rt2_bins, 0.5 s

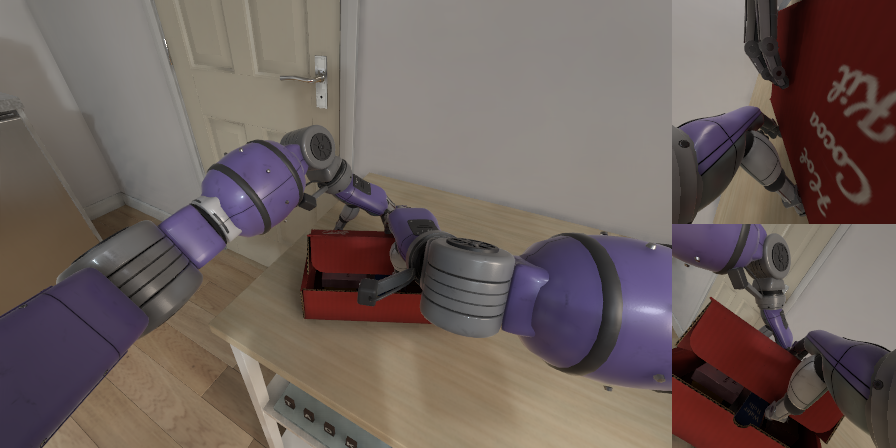R 569 -35 874, 44 6 -90, 89 13 44, 72, tips 15 7 126, 21 91 126, 4 95 126, -12 90 121. L 690 17 821, 25 3 -97, -12 99 0, 96, tips 15 12 123, 21 -98 126, 4 -106 125, -13 -107 122. Base. Camera 205 12 1197, 80 11 -60, 13 -99 0

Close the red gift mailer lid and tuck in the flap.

0 128 130 122 123 166 128 119 128 130 127 128 126 128 128 126 128 128 126 128 128 128 128 128 127 128 0 128 128 128 128 122 126 128 128 128 128 128 128 128 128 128
